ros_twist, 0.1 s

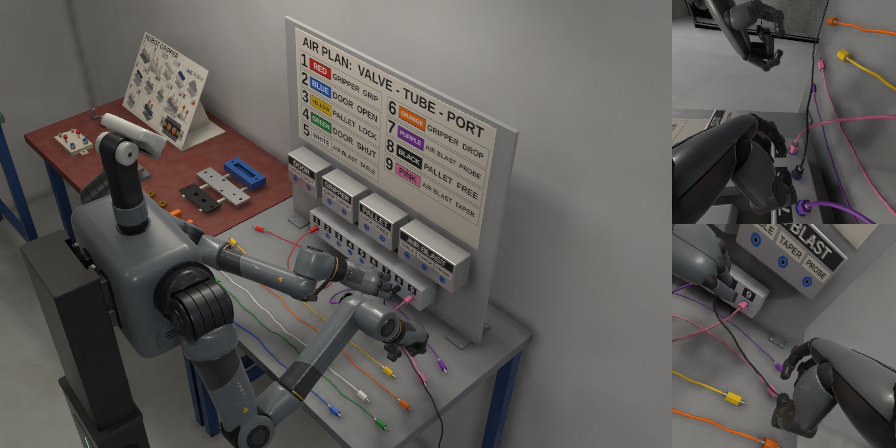R 515 -330 115, 0 2 -100, 100 -7 0, 9, tips 17 29 108, 26 64 109, 6 44 75, -13 40 67. L 616 -129 117, 75 8 -66, -27 94 -19, 11, tips 17 -27 108, 26 -65 109, 6 -44 75, -13 -40 67. Base. Camera -336 -1164 1485, 47 61 -63, 79 -61 0

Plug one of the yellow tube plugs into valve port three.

right_twist: {linear: {x: 0.003, y: 0.007, z: -0.012}, angular: {x: 0.00, y: 0.00, z: 0.00}}
right_gripper: {position: 0.009}
right_thumb: {thumb_x: 0.000, thumb_y: 0.000, thumb_z: 0.000}
right_index: {index_x: 0.000, index_y: 0.000, index_z: 0.000}
right_middle: {middle_x: 0.000, middle_y: 0.000, middle_z: 0.000}
right_ring: {ring_x: 0.000, ring_y: 0.000, ring_z: 0.000}
left_twist: {linear: {x: -0.112, y: 0.135, z: 0.032}, angular: {x: -0.12, y: 0.41, z: 0.63}}
left_gripper: {position: 0.009}
left_thumb: {thumb_x: 0.000, thumb_y: 0.000, thumb_z: 0.000}
left_index: {index_x: 0.000, index_y: 0.000, index_z: 0.000}
left_middle: {middle_x: 0.000, middle_y: 0.000, middle_z: 0.000}
left_ring: {ring_x: 0.000, ring_y: 0.000, ring_z: 0.000}
cmd_vel: {linear: {x: 0.000, y: 0.000}, angular: {z: 0.00}}
